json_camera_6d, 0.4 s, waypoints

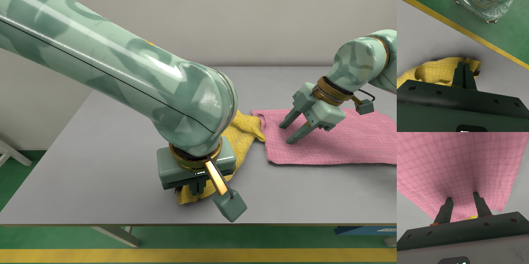R 245 0 441, -28 64 72, -1 74 -67, 46. L -3 111 323, 0 67 74, -97 18 -16, 2. Base. Head 0 48. Camera 488, 0 -67 -74
{"right": {"position": [0.245, 0.000, 0.441], "rotation": [0.961, 0.194, 0.198, -0.012, 0.744, -0.668], "gripper": 0.046}, "left": {"position": [-0.003, 0.111, 0.323], "rotation": [0.237, 0.721, -0.652, -0.972, 0.177, -0.157], "gripper": 0.002}, "base": [0.000, 0.000, 0.000], "head": [0.001, 0.838]}

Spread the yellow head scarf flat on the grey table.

{"right": {"position": [0.245, 0.002, 0.443], "rotation": [0.961, 0.195, 0.197, -0.013, 0.742, -0.670], "gripper": 0.046}, "left": {"position": [-0.008, 0.082, 0.296], "rotation": [0.219, 0.724, -0.654, -0.976, 0.165, -0.145], "gripper": 0.006}, "base": [0.000, 0.000, 0.000], "head": [0.002, 0.837]}
